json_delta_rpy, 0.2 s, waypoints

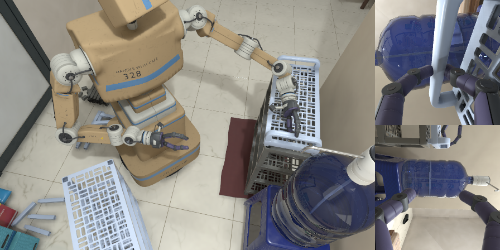R 420 -2 665, 67 74 0, 0 0 100, 60, tips 0 -38 146, 0 38 146. L 660 371 723, 83 -53 -20, -16 11 -98, 9, tips 0 13 145, 0 -12 146. Camera 872 -267 1588, -47 29 -83, 54 84 -1

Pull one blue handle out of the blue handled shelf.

{"right": {"position": {"x": -0.1, "y": -0.2, "z": 0.3}, "rotation": {"roll": -0.7, "pitch": 0.0, "yaw": 0.3}, "grip": 0.48, "thumb": {"thumb_x": 0.0, "thumb_y": -0.4, "thumb_z": 0.6}, "index": {"index_x": 0.0, "index_y": 0.3, "index_z": 0.0}}, "left": {"position": {"x": 6.1, "y": 5.5, "z": 2.0}, "rotation": {"roll": -4.6, "pitch": 6.4, "yaw": -0.3}, "grip": 0.00, "thumb": {"thumb_x": 0.0, "thumb_y": -22.8, "thumb_z": -11.9}, "index": {"index_x": 0.0, "index_y": 30.9, "index_z": -17.9}}}
